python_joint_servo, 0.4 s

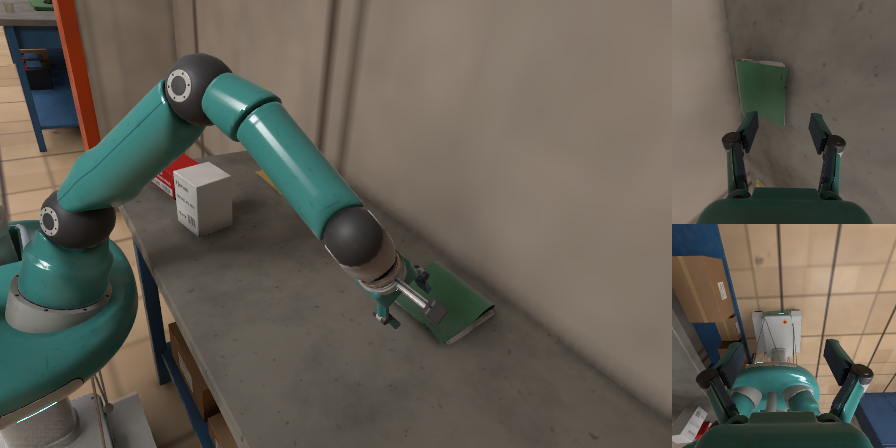R joints -24 43 46 -19 99 22, 554 -84 1114, 0 0 -100, 0 -100 0, 96. L joints 26 24 87 -66 59 10, 460 601 984, -2 63 -77, 3 -77 -63, 66. Torso joints 508. Camera 781 163 1453, -65 54 -54, 57 81 11
right.servo_j([-0.412, 0.753, 0.794, -0.324, 1.731, 0.382])
right.gripper.move(0.096)
left.servo_j([0.446, 0.426, 1.526, -1.160, 1.030, 0.168])
left.gripper.move(0.066)
torso.move(0.508)

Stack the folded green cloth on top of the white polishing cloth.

right.servo_j([-0.412, 0.754, 0.792, -0.324, 1.732, 0.381])
left.servo_j([0.398, 0.362, 1.397, -0.820, 1.168, -0.103])
left.gripper.move(0.081)
